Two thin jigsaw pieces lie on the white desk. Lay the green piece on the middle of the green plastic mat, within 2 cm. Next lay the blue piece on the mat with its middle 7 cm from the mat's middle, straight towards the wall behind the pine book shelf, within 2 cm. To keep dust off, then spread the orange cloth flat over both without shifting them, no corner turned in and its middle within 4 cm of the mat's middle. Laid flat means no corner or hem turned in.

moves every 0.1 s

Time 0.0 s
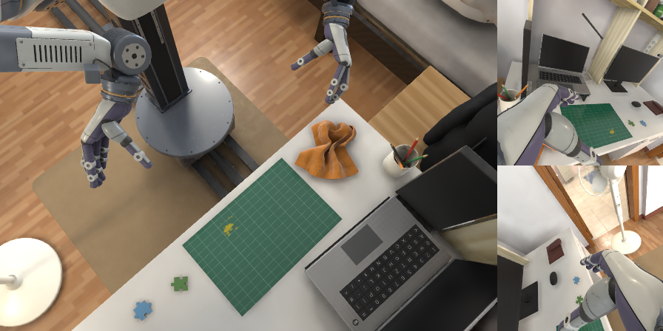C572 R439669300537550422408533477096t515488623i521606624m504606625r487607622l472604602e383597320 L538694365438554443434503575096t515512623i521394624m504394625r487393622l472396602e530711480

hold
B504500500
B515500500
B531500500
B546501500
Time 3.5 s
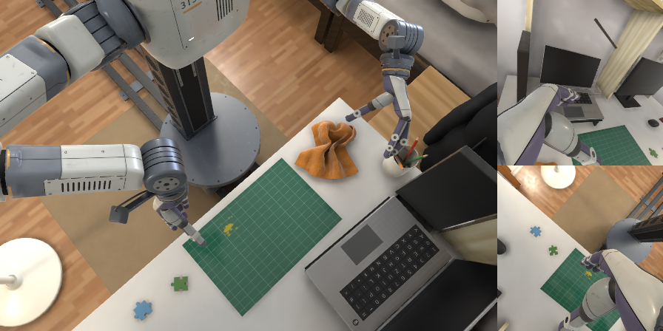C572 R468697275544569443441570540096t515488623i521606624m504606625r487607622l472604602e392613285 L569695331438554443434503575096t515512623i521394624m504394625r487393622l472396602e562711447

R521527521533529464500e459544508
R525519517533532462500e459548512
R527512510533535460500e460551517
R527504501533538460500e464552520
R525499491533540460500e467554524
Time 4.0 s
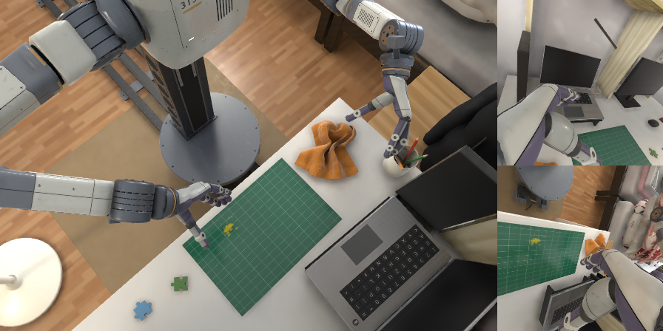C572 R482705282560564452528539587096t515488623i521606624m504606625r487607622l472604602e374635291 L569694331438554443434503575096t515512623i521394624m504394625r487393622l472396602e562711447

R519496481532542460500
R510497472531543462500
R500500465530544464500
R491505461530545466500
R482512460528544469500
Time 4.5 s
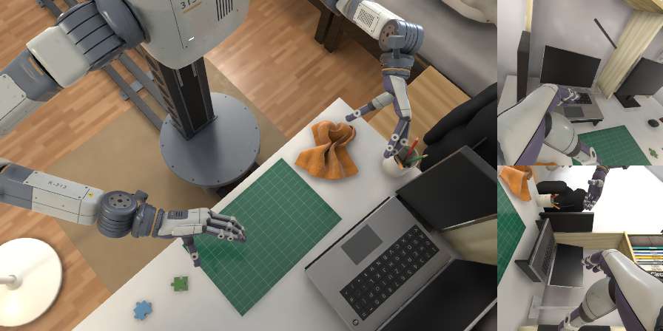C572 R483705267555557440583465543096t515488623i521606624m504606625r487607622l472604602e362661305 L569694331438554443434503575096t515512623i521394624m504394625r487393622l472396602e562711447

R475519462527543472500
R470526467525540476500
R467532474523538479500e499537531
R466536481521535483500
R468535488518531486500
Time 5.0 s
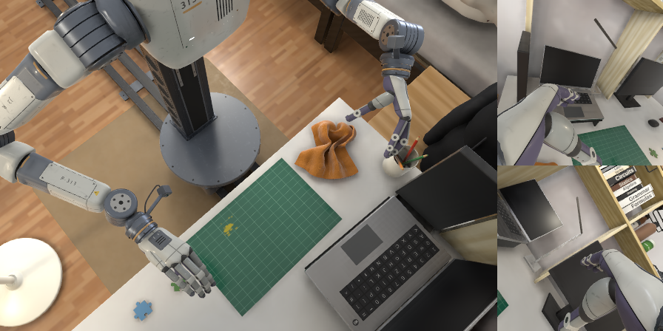C572 R470718253538565434571434476096t515488623i521606624m504606625r487607622l472604602e360681321 L569694331438554443434503575096t515512623i521394624m504394625r487393622l472396602e562711447

R472534494516527489500e504525524
R476531498514522491500e504519519
R481526500511518493500e504514514
R485520501508513495500
R491512502505508497500
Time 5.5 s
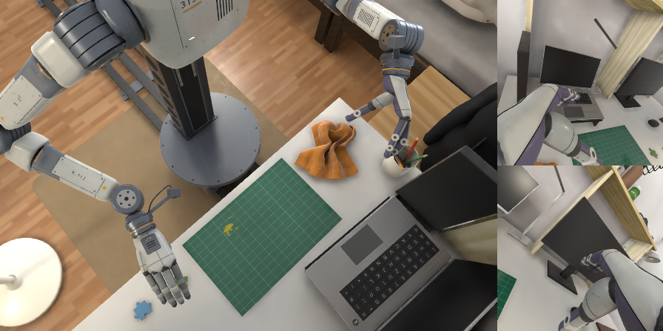C572 R458733252525575439545435438096t515488623i521606624m504606625r487607622l472604602e361691330 L569694331438554443434503575096t515512623i521394624m504394625r487393622l472396602e561711447

hold
R500501500501501500500
R500500500
hold
R500500500
hold
Ri498500500m500487500r500495501
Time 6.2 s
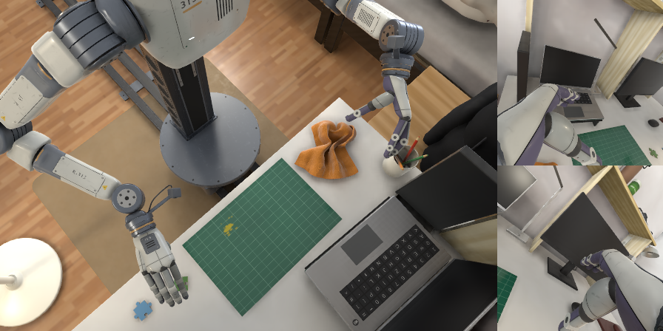C572 R457734252524576440543436437096t515488623i521606624m504606625r487607622l472604602e362692331 L569694331438554443434503575096t515512623i521394624m504394625r487393622l472396602e561711447

Ri496500500m500461491r500472499l501485506
Ri495500500m501443468r501440477l505454502
Rm502452453r502441452l507436478
Ri498500500m502476459r504464447l506451454
Rr503491466l504479458
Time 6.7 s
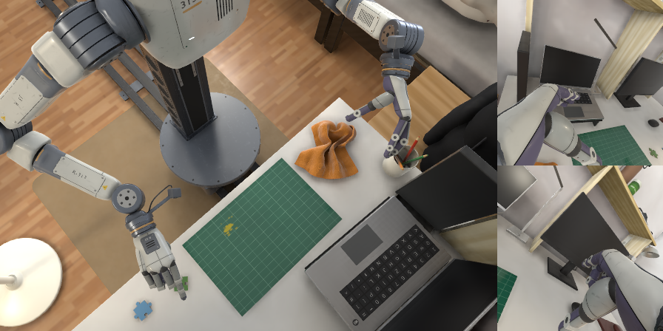C572 R457734252524576440543436437071t515488623i516604624m506544582r490540579l478540584e362692331 L569694331438554443434503575096t515512623i521394624m504394625r487393622l472396602e561711447

Rr500500487l501499476
Rl501501495
R500503499502501500500t500509501i499491501l500501497
R499511498509504499500t500512501i499489501
R498519496515507497500t500513501i500487501
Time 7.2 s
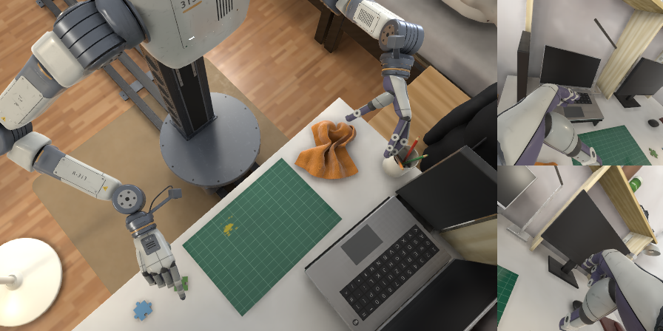C572 R457735252524578442542438433060t515495624i515597625m506544575r490540566l478539561e362691330 L569694331438554443434503575096t515512623i521394624m504394625r487393622l472396602e561711447

R497523495518508497500t500510497i500487491
R497524495519508497500t500511491i500487486e505494479
R497523495519508497500t501513483i501488483e505492478
R497523496519508497500t500510485i500497492e506494480
R497524495519508497500t500504491i501498495e507496482
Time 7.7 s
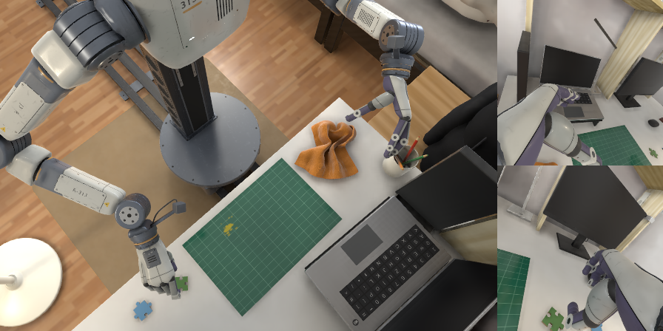C572 R455747251522591466529461413032t516514610i516578609m506544575r490540566l478539560e365689321 L569694331438554443434503575096t515512623i521394624m504394625r487393622l472396602e561711447

R498524495519508497500t499501500i500499500m500500499l501500499e508497483
R498524495519508497500t500504501i501495498m500500498r500500498l501500498e509497483
R498524496519508497500t500501499i500500499m500500499r500500499l501500500e509498484
R498525496518508497500i500501499e509499485
R498525496517508497500m500500501r500500501l500500501
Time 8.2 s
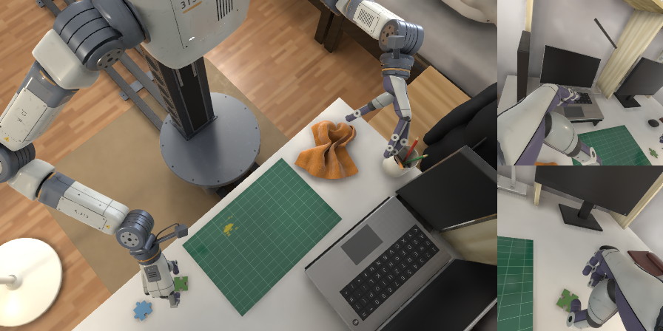C572 R455759250524597493515489402029t516517607i516577607m506544574r490540565l479539559e369688313 L569695331438554443434503575096t515512623i521394624m504394625r487393622l472396602e561711447

R499525497513506498500
R499522499508504498500
R500514500
R500505500501500500500
hold
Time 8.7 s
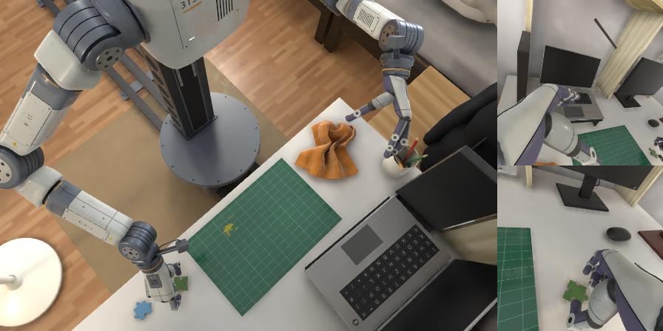C572 R454768249526597504509501400030t516516607i516578607m506544574r490540566l479539560e372691312 L569694331438554443434503575096t515512623i521394624m504394625r487393622l472396602e561711447

hold
R499506500
R499511500500501500500
R499514501
R499512500
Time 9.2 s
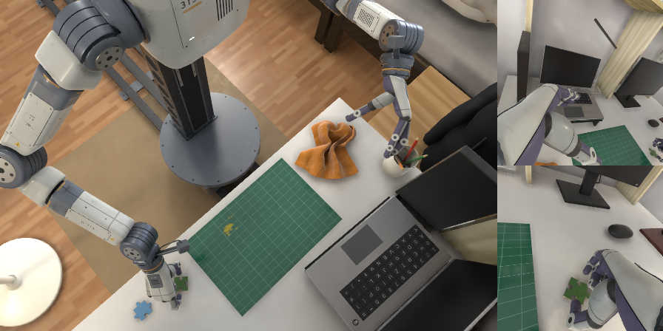C572 R454771249525597504508502400030t516516607i516578607m506544574r490540566l479539560e373693312 L569694331438554443434503575096t515512623i521394624m504394625r487393622l472396602e561711447

R499511500
R500509499
R500507499
R500505500
hold
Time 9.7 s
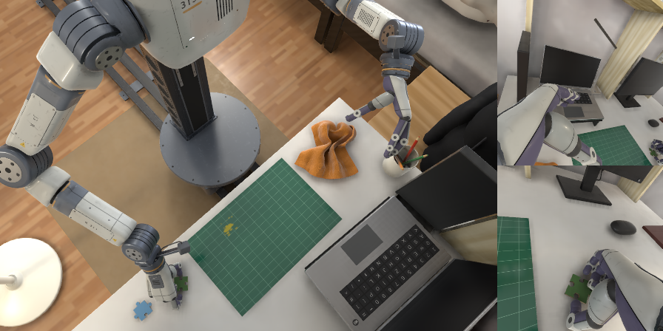C572 R454775249526597504508502400030t516516607i516578607m506544574r490540566l479539560e375695313 L569694331438554443434503575096t515512623i521394624m504394625r487393622l472396602e561711447

R500503501
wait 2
Rt501512500i501489501
hold
R500502500i501489500
Rt500499499i500499499
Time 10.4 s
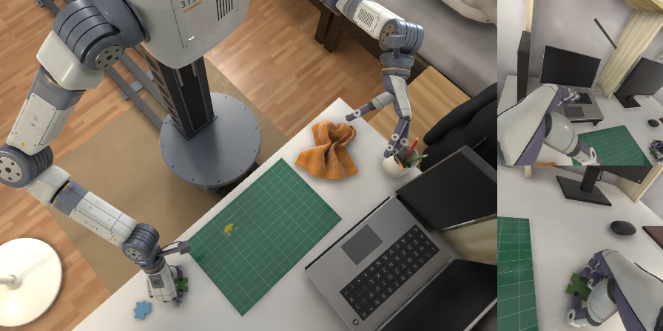C572 R454774249526597503508501400022t516521608i516573609m506544574r490540566l479539560e375695313 L569694332438554443434503575096t515512623i521394624m504394625r487393622l472396602e561711447

Rt500500498i501497498m500500497r500500497l500500498
hold
Rt500503499m500500497r500500497l501500497
Rm500500497r500500497l501501497
hold
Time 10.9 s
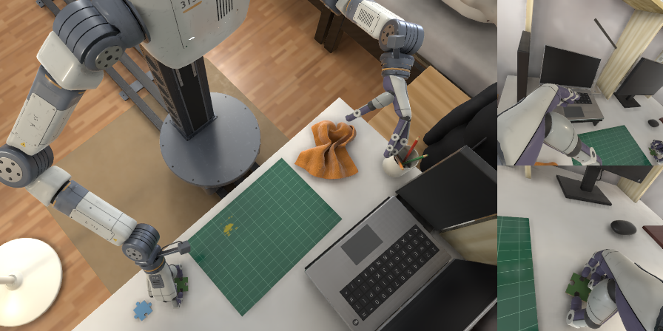C572 R454775249525597504508501400023t517520606i517573607m506544570r490540562l479540556e375696314 L569694331438554443434503575096t515512623i521394624m504394625r487393622l472396602e561711447

Rm500500497r500500497l500500498
Rm500500497r500501498l500501498
R500500501
R500492501
R501483501
R507474504
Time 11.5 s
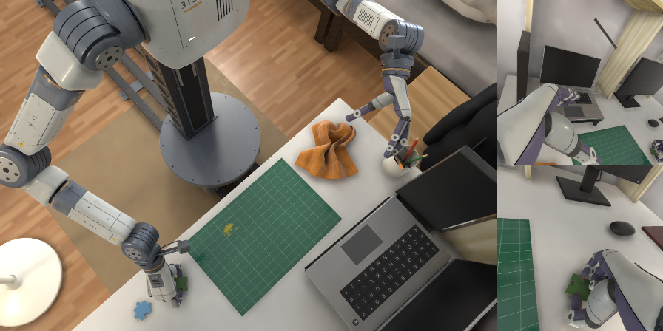C572 R454772250525597504508502400023t517520607i517573608m506544567r490541560l479541554e374694313 L569694331438554443434503575096t515512623i521394624m504394625r487393622l472396602e561711447

R515470509500498500500
R527474517500497500500t500502499r500501499
R538481523500497500500t500501499r500501500
R545490528500497500500m500500501e520522501
R548495530500496500500l500499501
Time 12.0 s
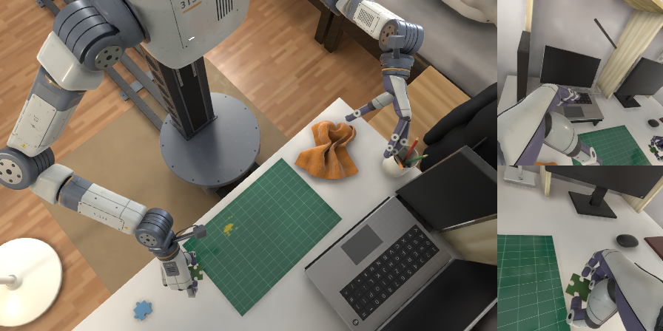C572 R468762258525597504512502401023t517521606i517573608m506544567r490542560l479541554e377697312 L569694331438554443434503575096t515512623i521394624m504394625r487393622l472396602e562711447

R548499530500496500500
R548500530500496499500
R549500531500497499500
R548500530500497500500e537525506
R548501530500497500500e539523505
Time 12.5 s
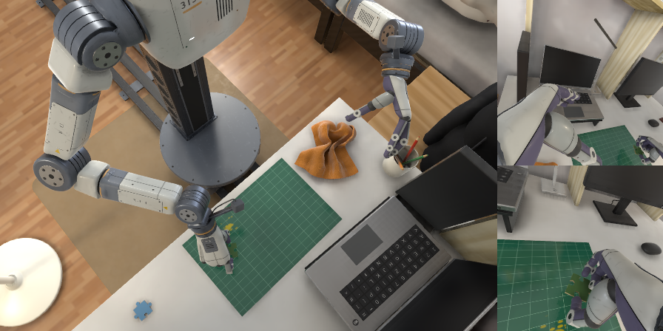C572 R490761273525597506518501402023t517520606i517573608m506544568r490542560l478540555e393710316 L569694331438554443434503575096t515512623i521394624m504394625r487393622l472396602e562711447

R547503529500496500500e539521507
R544509528e538520510
R538516524500498500500
R527523517
R516526511
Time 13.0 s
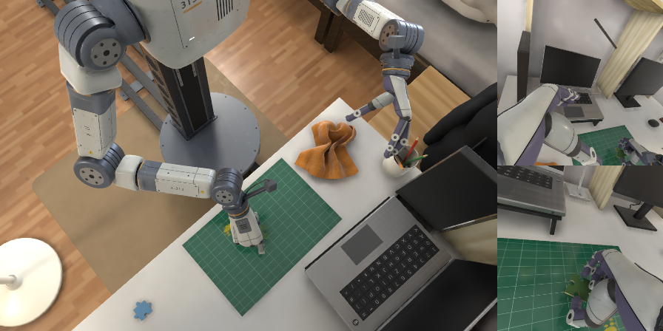C572 R509765285525597507521501402023t517520606i517573608m506544568r490542560l478540555e409719321 L569694331438554443434503575096t515512623i521394624m504394625r487393622l472396602e562711447

R507522504
R502517502
R500509500
hold
hold
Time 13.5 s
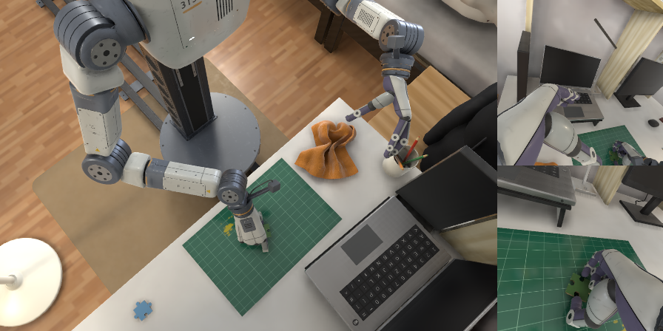C572 R512774287525597507522501402023t517520606i517573608m506544568r490542560l478540555e412721323 L569694331438554443434503575096t515512623i521394624m504394625r487393622l472396602e562711447

hold
Ri500498500
Rt499500500i500499500
Rt500498500i500502500
Rt498496501i500505500
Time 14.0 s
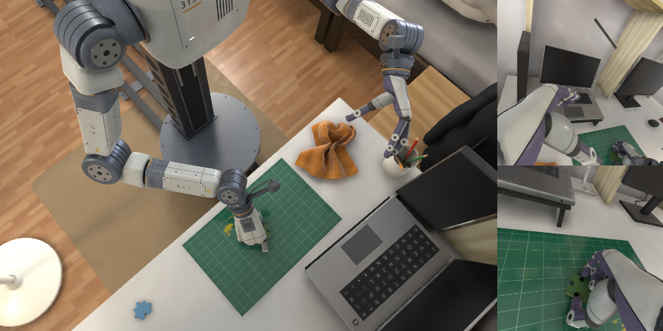C572 R511774287525597507522501402024t516520606i517573608m506544568r490542560l478540555e412721323 L569694331438554443434503575096t515512623i521394624m504394625r487393622l472396602e561711447

Rt500496501
Ri499503500m500500503r500499503l500500502
Rm500500505r500499504l501499503
Rm500500505r500499504
Rr500499503l500499502
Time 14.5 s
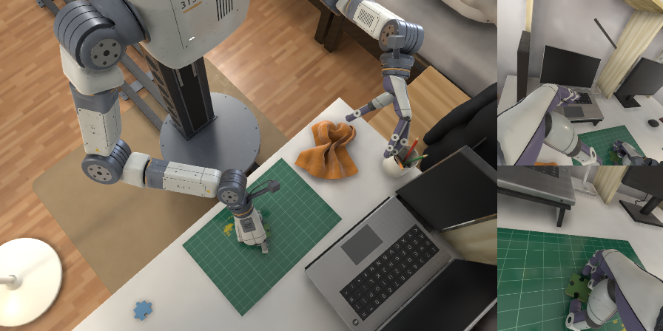C572 R511774287525597507522501402029t516516607i516577608m506544573r491541564l479539558e412721323 L569694331438554443434503575096t515512623i521394624m504394625r487393622l472396602e562711447

Rm500500502l500500502
R500495500r500500502
R499487500
R494477496500499500500
R485469490500496500500e482487483
R473470482500494500500e469479477
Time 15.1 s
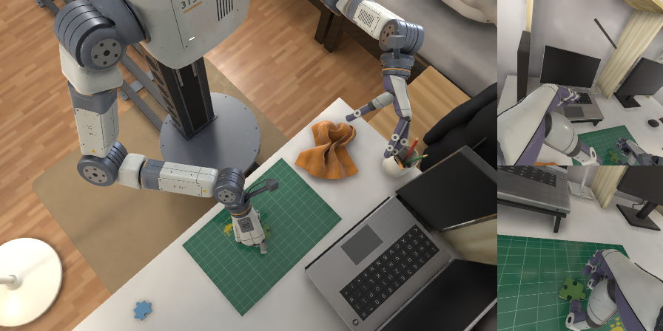C572 R509766285525597507523501403029t516516607i516577608m506544574r491541566l479539559e409719320 L569694331438554443434503575096t515512623i521394624m504394625r487393622l472396602e561711447

R461478474501492500500
R453489470501490500500
R451495468500490500500
R450499468500490500500
R450500468500490500500e458453481
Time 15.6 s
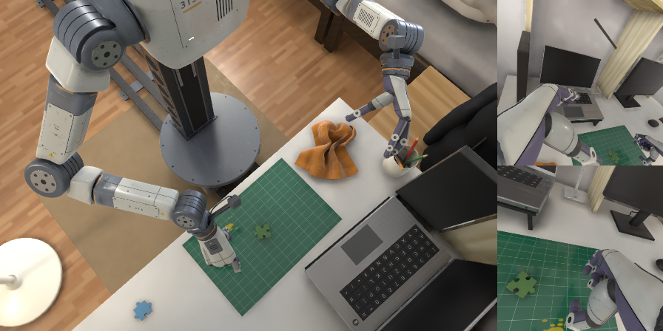C572 R488760271523597511538502407029t516516607i516577608m506544574r491541566l479539559e387703310 L569694331438554443434503575096t515512623i521394624m504394625r487393622l472396602e561711447

R449501467500490500500e463449480
R449501467500490500500
R450501467501490500500
R450500468501490500500
R453500470500491500500
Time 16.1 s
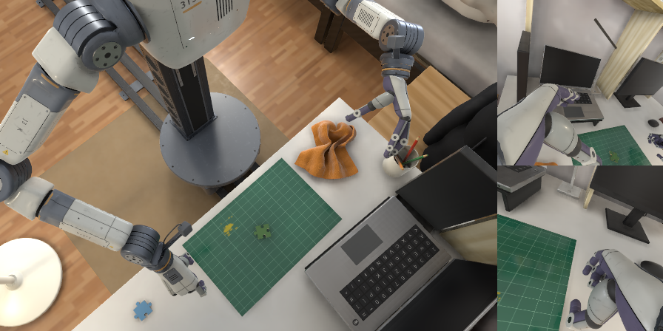C572 R464760256521597516553502415029t516516607i516577608m506544574r491541566l479539559e373678301 L569694331438554443434503575096t515512623i521394624m504394625r487393622l472396602e561711447

R460500474500493500500
R467500478500494500500
R469500479500494500500
R469501480500494500500
R469501480500494500500e497498502
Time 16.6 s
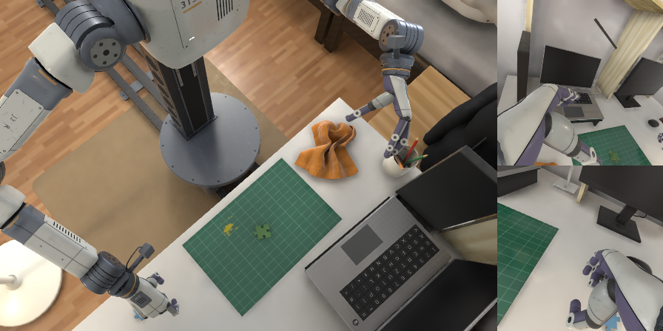C572 R448760245519597517561502421029t516516607i516577608m506544574r491541566l479539559e371665296 L569694331438554443434503575096t515512623i521394624m504394625r487393622l472396602e561711447

R469501481500494500500e496507506
R465505478500494500500
R462509476500495500500
R469517480
R480522488500498500500
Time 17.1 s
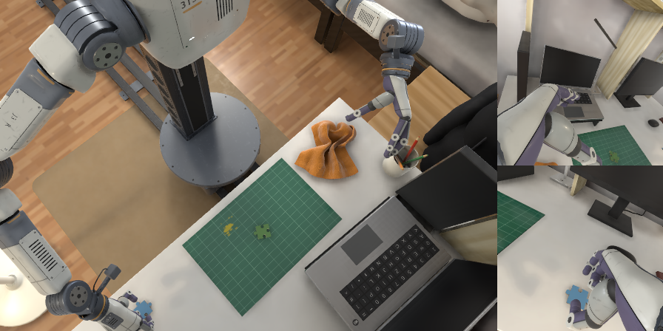C572 R430764233518597519568502427029t516516607i516577608m506544574r491541566l479539559e371672300 L569694331438554443434503575096t515512623i521394624m504394625r487393622l472396602e562711447

R492517495
hold
hold
R500500500
hold
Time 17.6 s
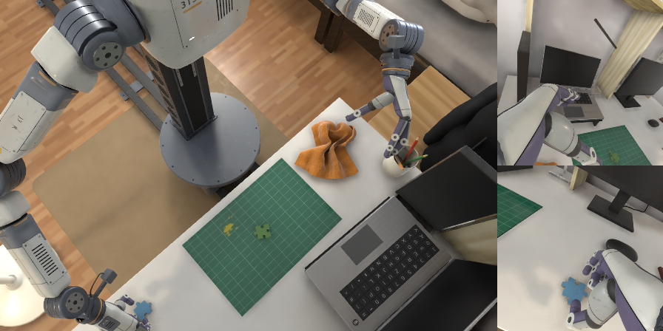C572 R428768232517597519569502427029t516516607i516577608m506544574r491541566l479539559e373677300 L569694331438554443434503575096t515512623i521394624m504394625r487393622l472396602e562711447

hold
R502507500
R504513500
R504516500
R502514499
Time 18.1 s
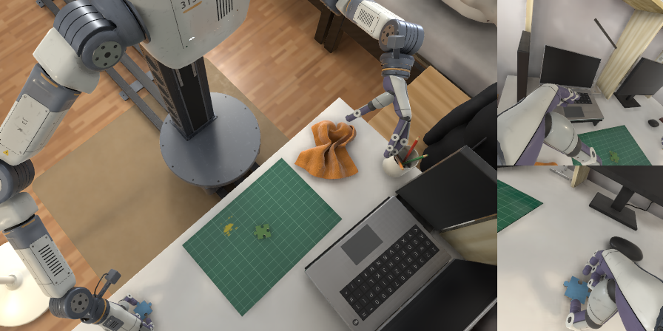C572 R429772232517597519569502427029t516516607i516577608m506544574r491541566l479539559e375681301 L569694331438554443434503575096t515512623i521394624m504394625r487393622l472396602e562711447

R500511500
R500508500
hold
Rt499500500i500501500
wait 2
Rt501513499i501488500
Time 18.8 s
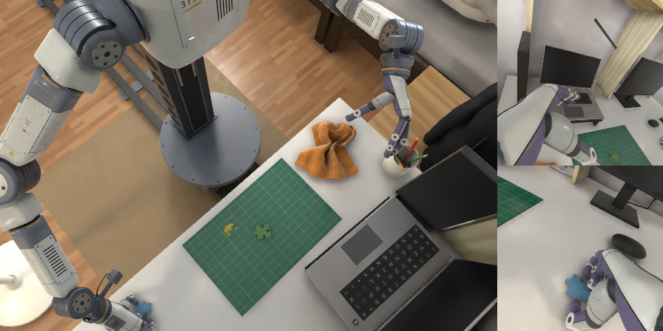C572 R429775232517597519569502427029t517516607i516577607m506544574r491541566l479539559e376684301 L569694331438554443434503575096t515512623i521394624m504394625r487393622l472396602e561711447

hold
R500502500500499499500t501510500i501492501
Rt499501499i500500499m500500499r499500499l500500499
R500503501500500500500t499502498m500500497r499500497l500500498
Ri500499498l501500497
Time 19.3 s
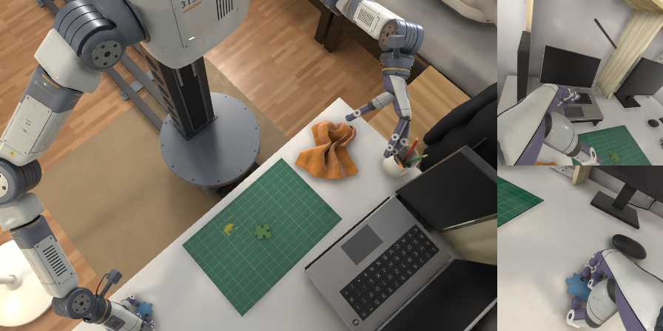C572 R430775232518597519569501428023t516521606i517573607m506544572r490540564l479539558e377684301 L569694331438554443434503575096t515512623i521394624m504394625r487393622l472396602e561711447

Rt500504499i500497499m500500497r500500497
Rm500500497r500500497l501501498
hold
Rm500500497r500501497l500501498
hold
R500499500
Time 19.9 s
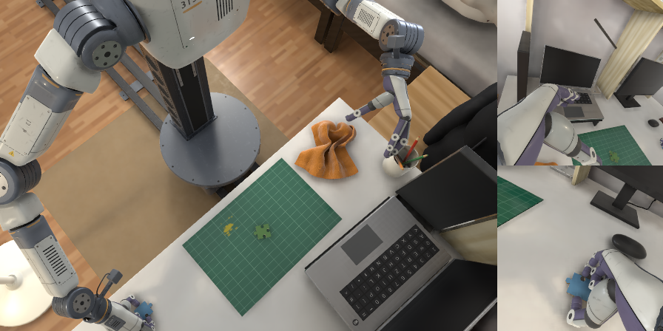C572 R430775232518597519569501428022t516521606i517573607m506544567r490541560l479540554e376684301 L569694331438554443434503575096t515512623i521394624m504394625r487393622l472396602e562711447

R500491501
R502482501
R510472504500502500500
R521469509500505500500
R531475514500507500500
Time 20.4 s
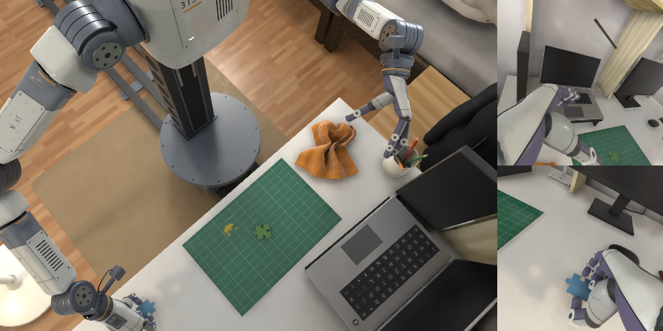C572 R435764234518597518566502425022t516521607i516574607m506544567r490541560l479540554e372675300 L569694331438554443434503575096t515512623i521394624m504394625r487393622l472396602e562711447

R538484517501508500500
R541492518501507499500
R541496518501507499500
R540499518501507499500
R542499519500508500500e507523504
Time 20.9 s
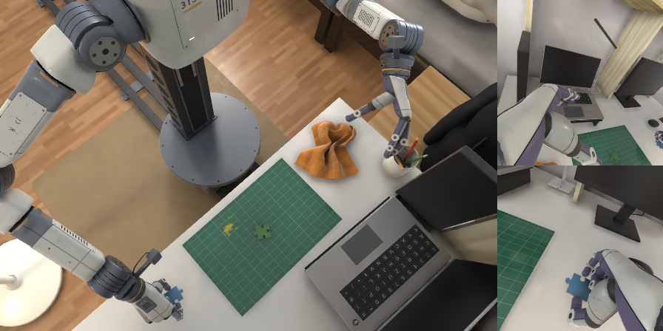C572 R454761243521596517557502418022t516521607i516574607m506544567r490541560l479540554e373669296 L569694331438554443434503575096t515512623i521394624m504394625r487393622l472396602e562711447

R548500521500509500500e510537510
R553500523500510500500
R556500523500511500500
R557500524499511500500
R557499525499511500500
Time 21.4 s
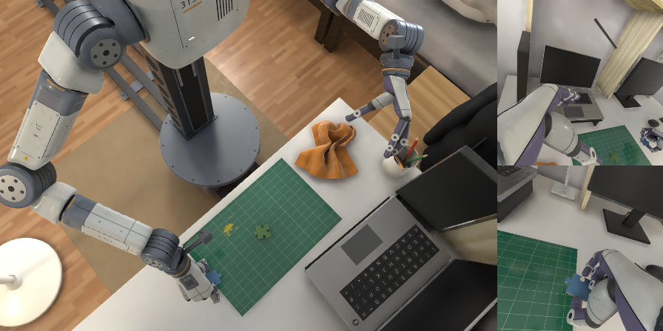C572 R479761255523596513542502409022t516521607i516574607m506544567r490541560l479540554e382690301 L569694331438554443434503575096t515512623i521394624m504394625r487393622l472396602e561711447

R557499525500510500500
R557499524500510500500
R557501525500510500500e551537511
R558501526500510500500e555533512
R555503524500509501500e555527512
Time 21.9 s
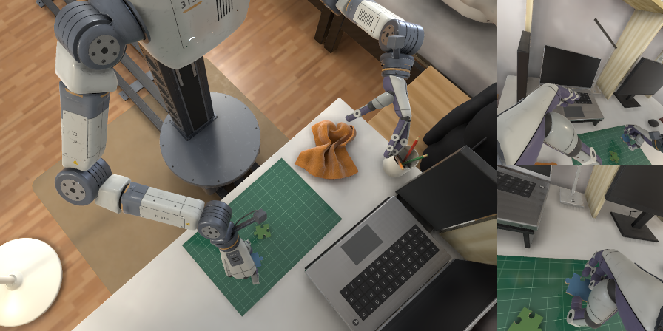C572 R507761267525596509527502404022t516521607i516574607m506544567r490541560l479540554e404709307 L569694331438554443434503575096t515512623i521394624m504394625r487393622l472396602e561711447

R553509523500506500500e553523513
R545517520499503500500
R531524514
R517526508
R507523503500500500500
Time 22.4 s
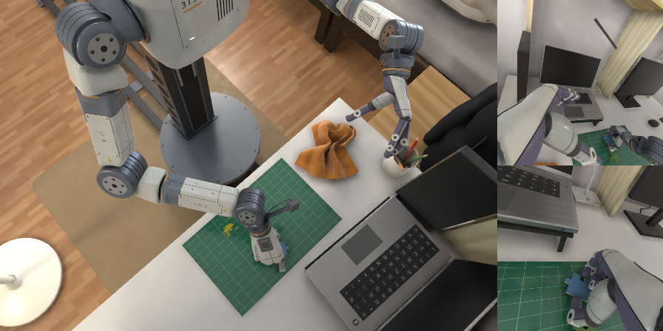C572 R523770274525597507522502403022t516521607i516574607m506544567r490541560l479540554e423718314 L569694331438554443434503575096t515512623i521394624m504394625r487393622l472396602e562711447

R501516501
R500508501
hold
R500500500
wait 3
Rt500501500i500498500
Rt500501500i500499500
Rt500498500i500502500
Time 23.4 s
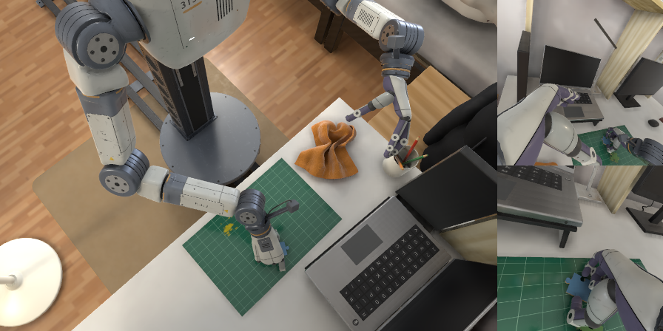C572 R523774274525596508522502403022t516521607i516573608m506544567r490541560l479540554e424718315 L569694331438554443434503575096t515512623i521394624m504394625r487393622l472396602e562711447

Rt499496500i499505500
hold
Rt500496500i500502500m500500503r500500502l500500502
Rt500498500m500500505r500500503
Rm500500505r500500504
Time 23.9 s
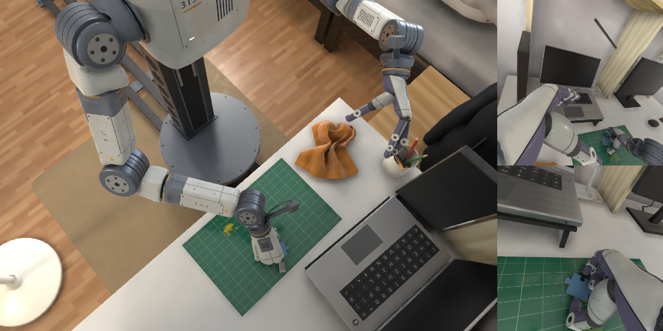C572 R523774274525597508522502403029t516517607i516578608m506544570r490541561l478540556e424718315 L569694331438554443434503575096t515512623i521394624m504394625r487393622l472396602e562711447

Rm500500504l500500502
Rr500500502
R500497500m500500502r500500502l500500502
R500490500
R501480502
